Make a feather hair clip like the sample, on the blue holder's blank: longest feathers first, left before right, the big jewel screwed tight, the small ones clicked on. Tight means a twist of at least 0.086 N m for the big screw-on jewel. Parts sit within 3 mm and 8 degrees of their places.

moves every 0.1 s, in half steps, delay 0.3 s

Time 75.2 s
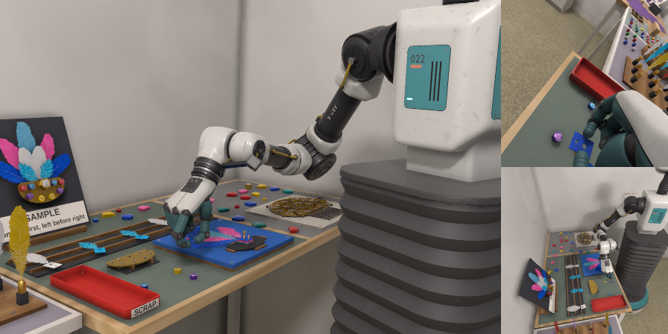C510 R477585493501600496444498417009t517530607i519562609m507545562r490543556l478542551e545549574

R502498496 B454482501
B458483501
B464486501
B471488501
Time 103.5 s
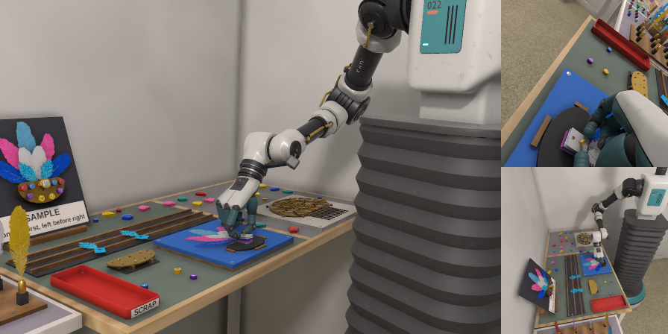C510 R498592526506600497439501421008t517530607i518563608m507544566r490542559l478540554e566516595

R499500497t500501499i500498499
Ri500499500
Rt500498500i500502500
R498494499t500496500i500504500
R498478499t500495500i500505500
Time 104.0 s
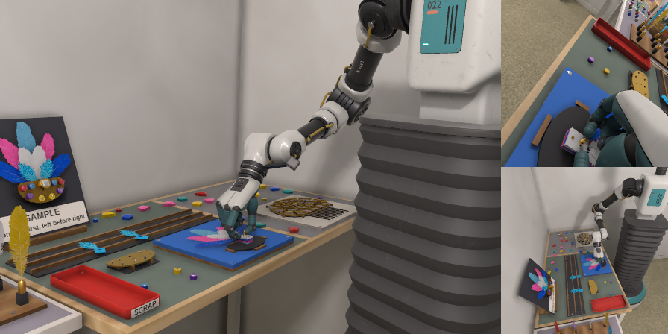C510 R498592526505600497439501421008t517530607i518563608m507544566r490542559l478540554e566516595

R494460494t500497500m500500504r500500502l500500502
R472456489502506501500t500499500i499502499m500500506l500500503
R442462484502512501500m500500506l500500503
R413480480502518501500r500500502
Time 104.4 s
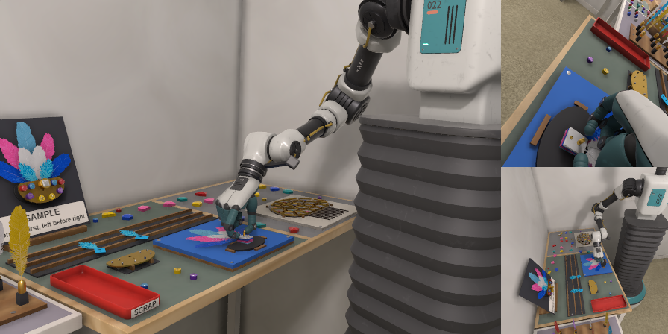C510 R497589526506600497439501421015t517526606i518567608m507544566r490541559l478540554e564512597

R394498476504522502500m499500502l500500502
R387506472503524504500r500500502
R386506471503524504500m500500501r500500502l501500501
R386504474501526503500r500500502
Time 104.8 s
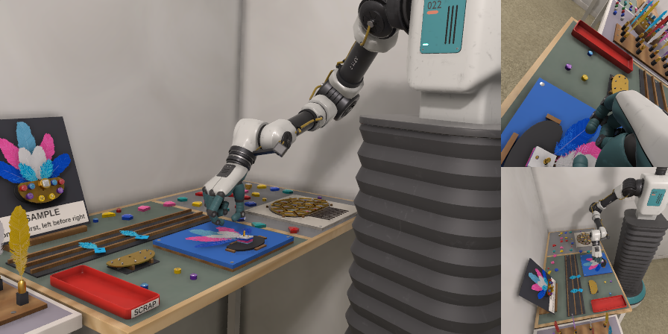C510 R484584523505600497432501427016t517525606i517568607m507544573r490541562l478540557e556519590

R386506474503526504500l501499501
R388506475504526502500r500499501
R389506473504524502500r500499501
R386506474503524504500r500499501
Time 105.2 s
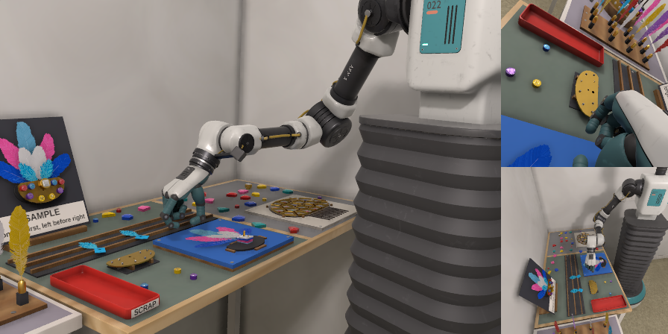C510 R460585518503600497420501440016t517525606i517568607m506544574r490541564l479540559e546532569

R392506477504524505500
R404508479504522505500
R418512482503518504500
R449522488503512504500
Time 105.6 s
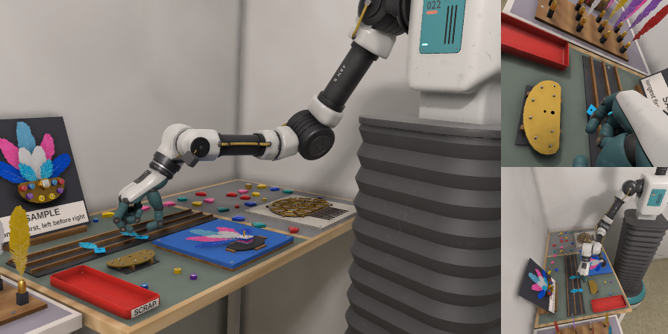C510 R436587513502600499411501455016t517525606i517568607m506544574r490540566l479539559e531533546

R475528495
R495522502
hold
hold
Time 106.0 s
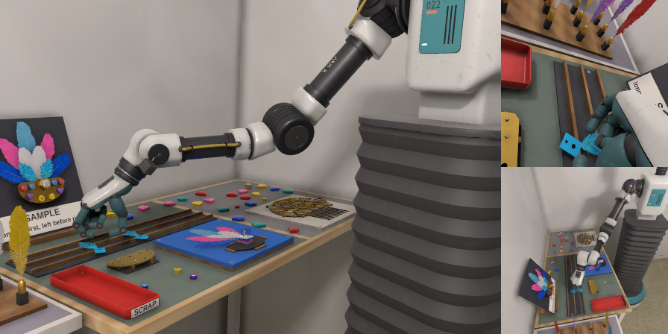C510 R422591509501600500406501465016t517525606i517568607m506544574r490540566l479539559e521527533

R503496499
hold
R503500499
R505508498
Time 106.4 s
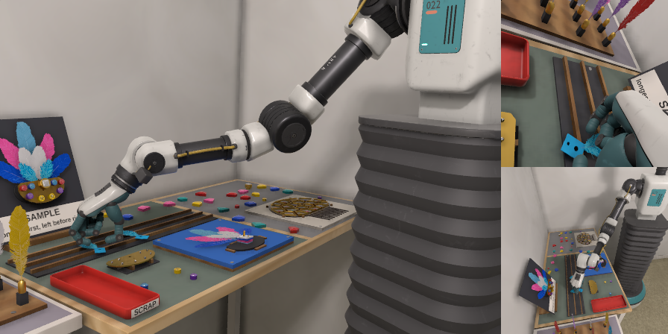C510 R421593509500600500406500465016t517525606i517568607m506544574r490540566l479539559e520527532

R505512498
R505512498
R503506499
hold
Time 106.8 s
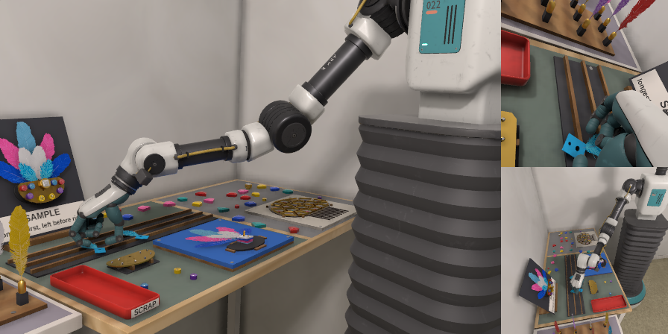C510 R421595509500600500406500465016t517525606i517568607m506544574r490540566l479539559e520527531

hold
Ri500500501
hold
R504498502
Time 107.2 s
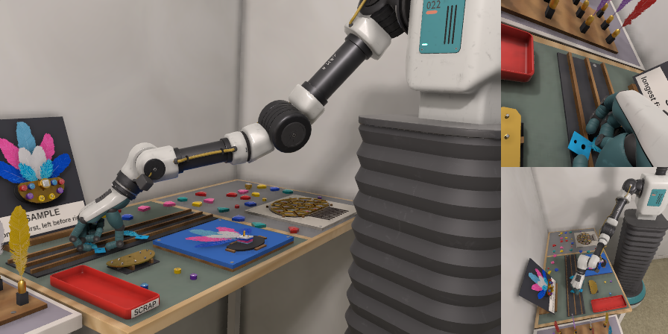C510 R421597509500600500406500465015t517525606i517568607m506544574r490540566l479539559e520527531

R505498503
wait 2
Ri500500501
hold
Rt500505500i500495501
hold
Ri500495500
Rt500502500i500495500
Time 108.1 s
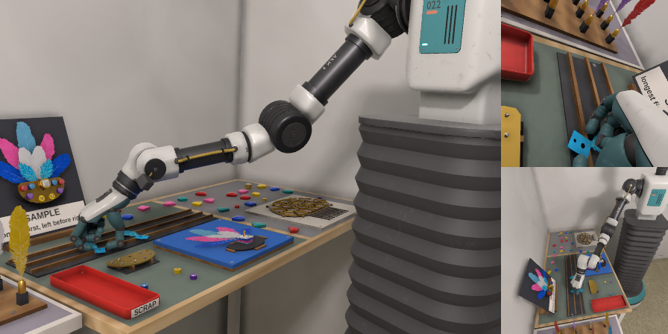C510 R421597509500600500406500465015t517525606i517568608m506544574r490540566l479539559e520527531

Ri500495500
Rt500499499i500498499
Rt501502498i501497498m500500498r500500498l500500498
Rt501505497i501496497m500500497r500500497
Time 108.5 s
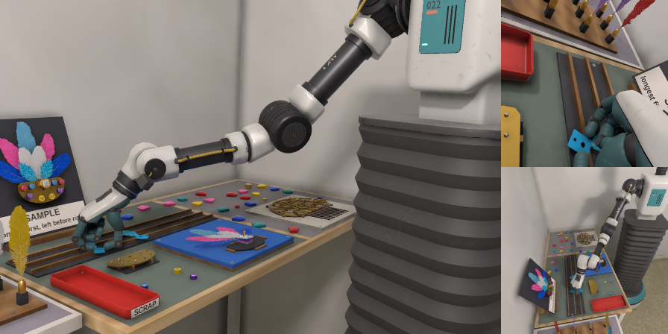C510 R421597509500600500406500465009t517529607i518563608m506544574r490540566l479539559e520527531

Rm500500497r500500497l501500497
Rt500506497i501493498m500500497r500500497
Rm500500497r500500497l501501498
Rm500500497r500500497l500500498
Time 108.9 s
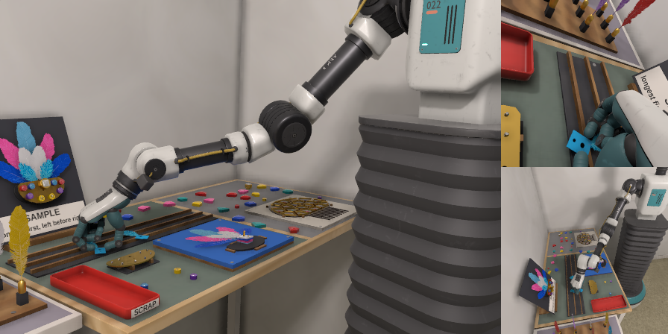C510 R421597510500600500406500465009t518530606i518562607m507544572r490540564l479539558e520527531

hold
Rm500500497r500501497l500500498
R503488499
R504470500m500500497r500501498l500501498
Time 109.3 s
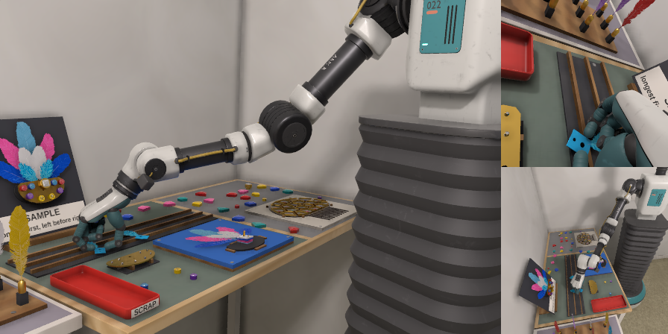C510 R421597510500600500406500465008t518530607i518562608m507544568r490540560l479539555e520527531

R517454502500498500500
R542448507498492499500m500501498r499501498l500501498
R572458515498484499500
R597474519498478499500
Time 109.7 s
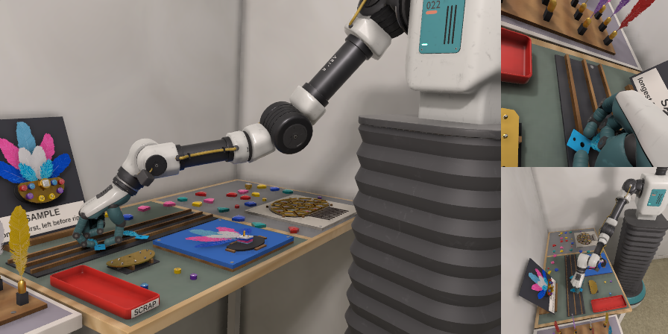C510 R422592510500600501406500465008t518530606i518563608m507544564r490541557l478540552e522529534

R612486521498474499500r500502499l500501500
R615490520498472499500
R616492521497472496500
R616492521497472496500
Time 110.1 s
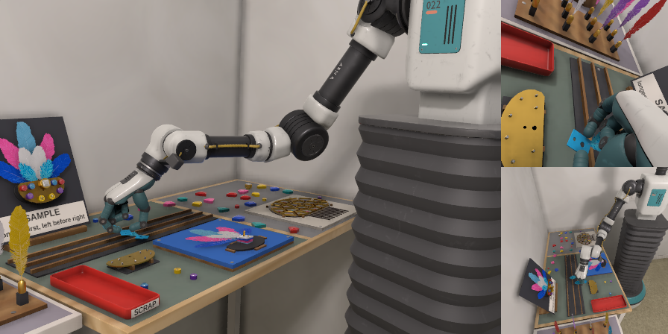C510 R440586513500600500412500453009t518530606i518563608m507545563r490542556l478541551e536534553

R615492523497472496500
R614492522496472498500
R612492521498472499500
R613492519499472497500
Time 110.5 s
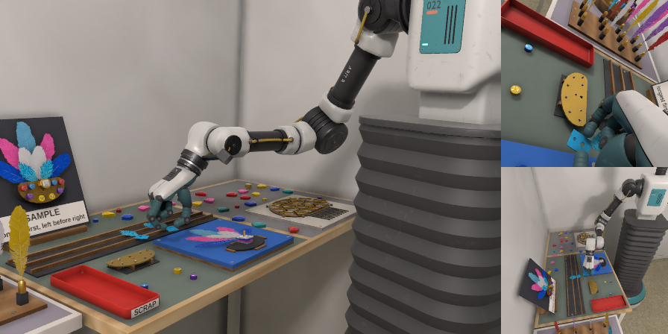C510 R464585518501600499423500436009t518530606i518563608m507545563r490543555l478542551e550530575

R605492517497474496500
R594494515497476496500
R573502513498482499500
R548514508t499504498i501492496m500500499
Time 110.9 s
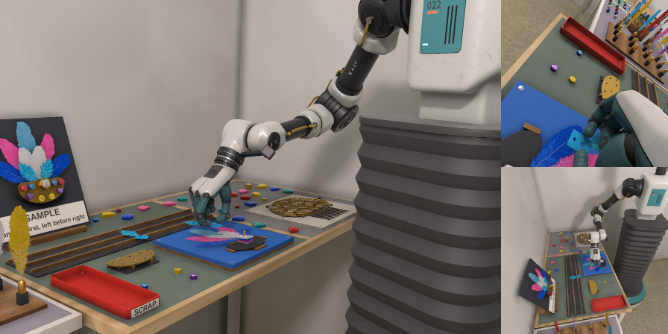C510 R487584523502600498437500423009t518530606i518563608m507545563r490543555l478542551e558516594

R526516503501496498500
R512508500
hold
hold
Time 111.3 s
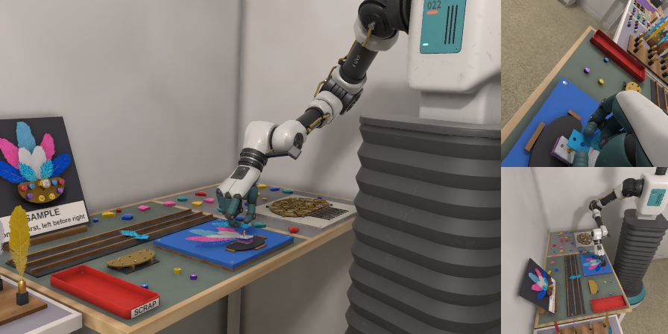C510 R498586525503600498443500418009t518530607i518563608m507545563r490543555l478542551e563510599

hold
hold
hold
R497500494
hold
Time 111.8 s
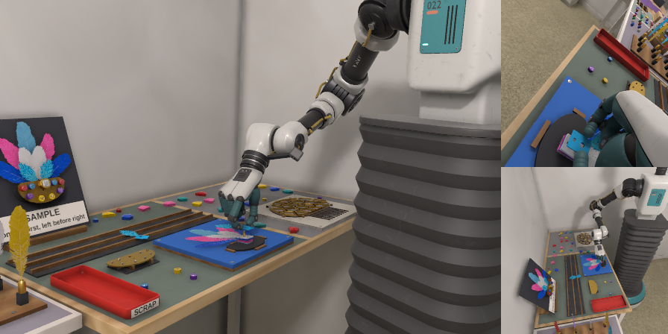C510 R499586525504600498444500417009t518530607i518562608m507545562r490543555l478542551e563510599

hold
R499498497
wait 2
R499498497499500502500
R499502497499502502500
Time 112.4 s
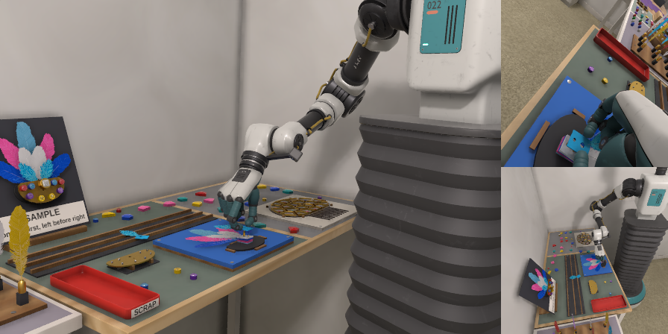C510 R498586525504600498444501417009t518530607i518562608m507545562r490543555l478542551e563511598

R501506498501502503500
R499504497
R499504497
R499504497
R499506497
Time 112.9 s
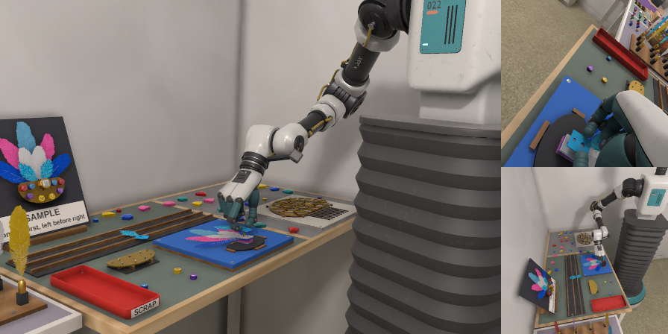C510 R498587525502600498443499418009t518530607i518562608m507545562r490543555l478542551e565512597

R499506497
R499508497
R499508497
R499508497
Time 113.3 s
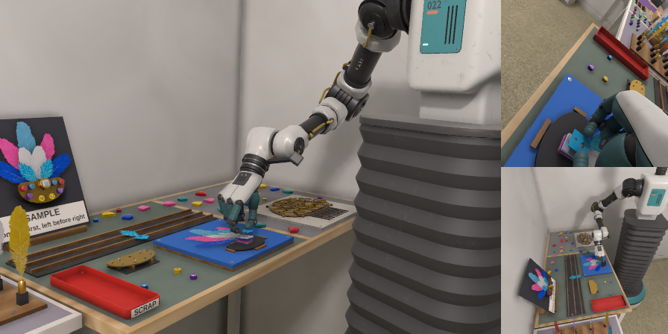C510 R498589525502600498443499418009t518530607i518562608m507545562r490543555l478542551e566514596

R499508497
R499506497
hold
hold
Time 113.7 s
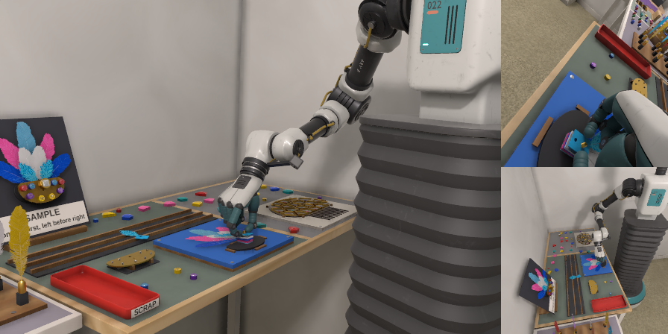C510 R498591525502600498443499418009t518530607i518562608m507545562r490543555l478542551e567516595

Rt499504498i501494497
R499502497t500501499i501498499
R499500497t500499500i500501500
R499496497t500496500i500503500
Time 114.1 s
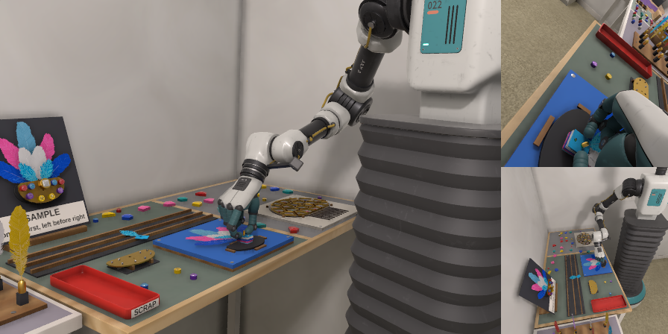C510 R498591525502600498443499418009t518530607i518562608m507545562r490543555l478542551e567516594

R499480497t500494501i499505500
R496464498t500496500i499505500m500500501r500499501l500500501
R478454499500494500500t499499500m500499506r500498504l501498503
R453456502500488500500m500500507l501497504
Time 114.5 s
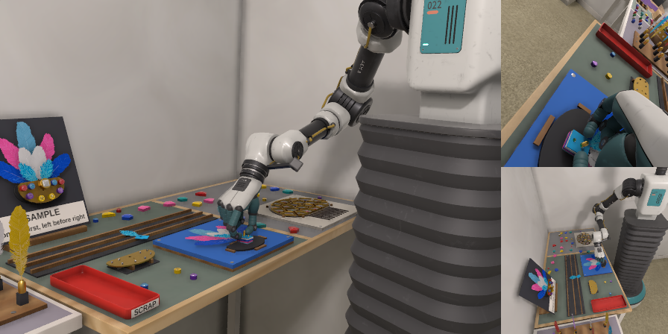C510 R498591525502600498443499418012t518527607i518564608m507545562r490543555l478542551e567515595

R425468507500480500500t500501499m500500506r500499506l500499504
R406482510502476501500t500501499m500500506l500500503
R394488510502472501500r500500504l500500503
R396488511502470501500
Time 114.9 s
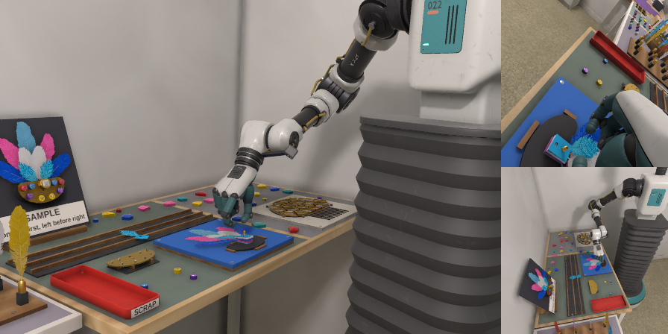C510 R492583526502600498448499415016t517525607i517568608m507544568r490541559l478539555e552504600

R396486511499470502500m500500501r500500502l501500502
R398486510499470502500
R399486509501470503500m500500501r500499501l501500501
R404488509501472503500r500499501
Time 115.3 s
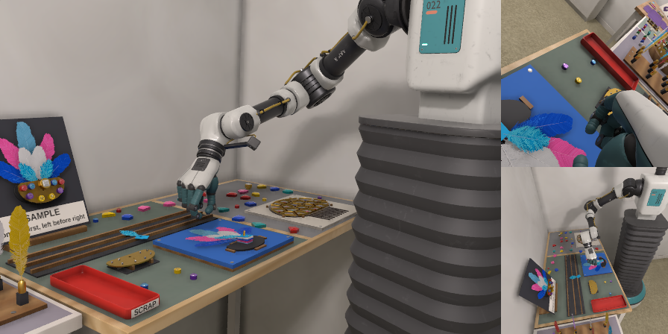C510 R470581529501600500466500406016t517525606i517568608m507544573r490541564l478539558e538508591

R414488507502474501500
R428490506502478501500
R444490506502484501500
R461492504502488501500
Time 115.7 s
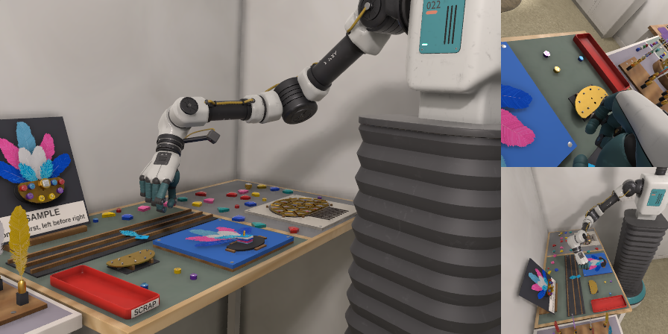C510 R449579531501600499486499401015t517526606i517568608m507544574r490540566l479539559e523516572

R480494503
hold
hold
hold
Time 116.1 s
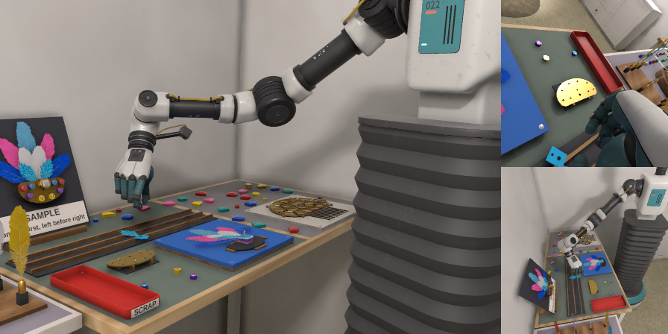C510 R438578532501600499497499400015t517526606i517568608m507544574r490540566l479539559e513514558

hold
hold
R504494500
R506492501
